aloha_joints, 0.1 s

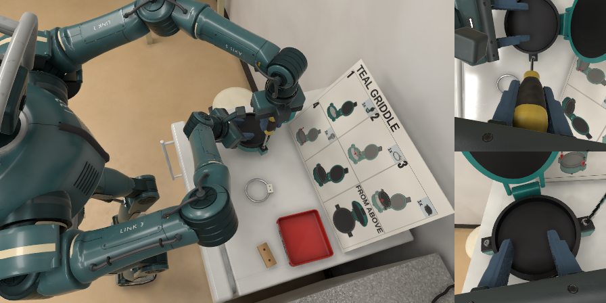R joints 101 0 -120 95 -135 56 -78, 523 91 909, 69 22 -69, 31 -95 0, 46. L joints 109 4 -105 54 -67 90 -40, 560 18 1049, 1 -1 -100, 100 3 1, 29. Torso joints 375. Base. Camera 328 -354 1743, 14 41 -90, 97 -23 4
[1.902, 0.068, -1.835, 0.947, -1.162, 1.564, -0.704, 0.26, 1.770, 0.008, -2.100, 1.660, -2.358, 0.980, -1.360, 0.42, 0.375, 0.000, 0.000, 0.000]

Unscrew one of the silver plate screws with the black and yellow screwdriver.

[1.900, 0.038, -1.879, 0.890, -1.129, 1.559, -0.206, 0.00, 1.756, 0.003, -2.108, 1.642, -2.340, 0.966, -1.374, 0.42, 0.374, 0.000, 0.000, 0.000]
